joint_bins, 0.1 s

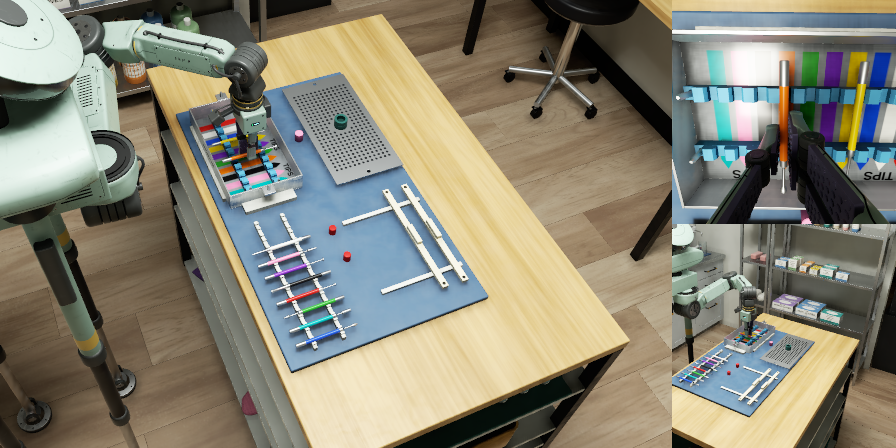R joints -86 100 72 130 -110 -97 -47, 551 111 62, 0 0 -100, -1 100 0, 6. Torso joints 618. Base. Camera 186 -983 1289, 30 54 -79, 91 -41 6

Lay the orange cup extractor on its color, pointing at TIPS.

128 127 130 129 130 129 128 0 128 128 128 128
